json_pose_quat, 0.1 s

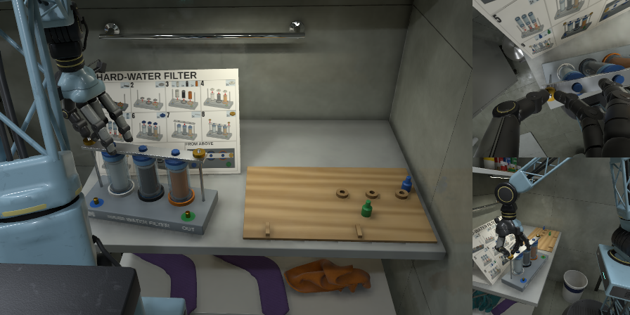R 647 195 208, 1 0 -100, -42 -91 0, 7, tips 0 -16 174, 30 96 176, 0 15 177, -30 96 176. Base. Camera -258 -245 780, 81 7 -58, 6 -100 -3
{"arm": {"position": [0.647, 0.195, 0.208], "rotation": [0.000, 0.976, -0.216, 0.008], "gripper": 0.007, "thumb": [0.000, -0.016, 0.174], "index": [0.030, 0.096, 0.176], "middle": [0.000, 0.015, 0.177], "ring": [-0.030, 0.096, 0.176]}, "base": [0.000, 0.000, 0.000]}

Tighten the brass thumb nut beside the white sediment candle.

{"arm": {"position": [0.644, 0.199, 0.202], "rotation": [-0.003, 0.970, -0.241, 0.000], "gripper": 0.000, "thumb": [0.000, 0.005, 0.164], "middle": [0.000, -0.022, 0.156]}}
